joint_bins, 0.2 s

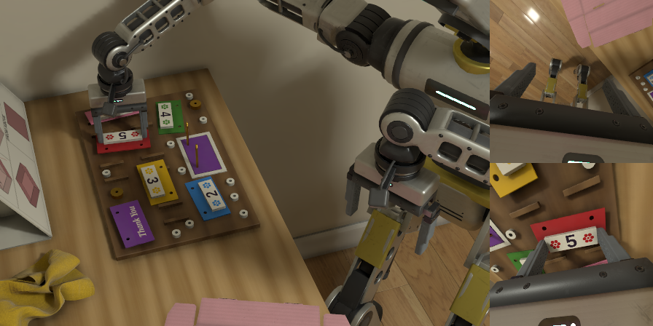R joints -13 100 -11 78 -74 69 -65, 335 -604 39, 0 0 -100, 77 -64 0, 79. L joints 112 22 -85 95 -68 101 -105, 401 49 268, 0 0 -100, 0 -100 0, 110. Torso joints 352. Base. Camera 1176 400 1159, -57 -46 -68, -63 77 1

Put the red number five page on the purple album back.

162 158 83 156 153 116 169 174 128 128 128 128 128 128 128 255 128 128 128 128
